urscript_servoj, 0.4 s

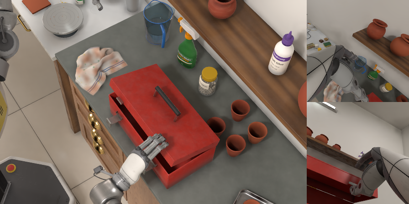R joints 39 35 -36 100 -144 -5 -155, 654 45 209, 55 79 -27, 25 15 95, 55, tips 13 14 134, 25 84 135, 6 86 135, -11 86 131. L joints 58 125 -16 127 -87 97 -32, 401 429 440, 74 -8 -67, 10 -97 23, 104, tips 9 10 133, 25 -112 135, 7 -113 135, -11 -113 131. Torso joints 702. Camera 766 -679 1621, -9 53 -85, 98 19 1
servoj([0.6892, 0.6187, -0.6342, 1.7425, -2.5119, -0.0789, -2.7034]) # right
rq_move(120) # right
set_thumb([0.013, 0.014, 0.134]) # right
set_index([0.025, 0.084, 0.135]) # right
set_middle([0.006, 0.086, 0.135]) # right
set_ring([-0.011, 0.086, 0.131]) # right
servoj([1.0138, 2.1737, -0.2719, 2.2185, -1.5100, 1.6907, -0.5645]) # left
rq_move(0) # left
set_thumb([0.009, 0.010, 0.133]) # left
set_index([0.025, -0.112, 0.135]) # left
set_middle([0.007, -0.113, 0.135]) # left
set_ring([-0.011, -0.113, 0.131]) # left
set_torso([0.702])

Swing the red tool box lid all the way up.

servoj([0.6858, 0.5199, -0.5615, 1.6928, -2.5312, -0.1652, -2.7181]) # right
rq_move(159) # right
set_thumb([0.014, 0.027, 0.133]) # right
set_index([0.024, 0.078, 0.135]) # right
set_middle([0.006, 0.085, 0.135]) # right
set_ring([-0.011, 0.081, 0.131]) # right
